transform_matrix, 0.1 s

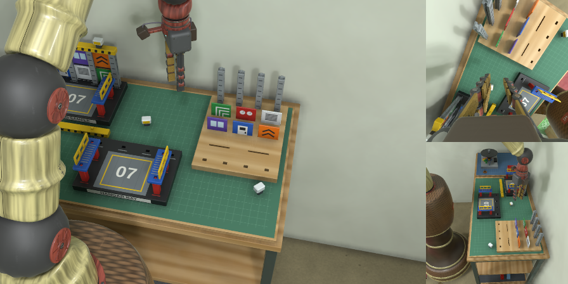R 665 -95 195, 0 2 -100, -89 -45 -1, 32. Base. Camera -283 -338 1094, 64 10 -76, 16 -99 1
matrix: 0.453 -0.892 -0.001 0.665 -0.891 -0.453 0.018 -0.095 -0.017 -0.007 -1.000 0.195; gripper: 0.032
base: 0.000 0.000 0.000

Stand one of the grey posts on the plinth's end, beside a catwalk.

matrix: 0.288 -0.958 0.004 0.700 -0.958 -0.288 0.005 -0.131 -0.004 -0.006 -1.000 0.200
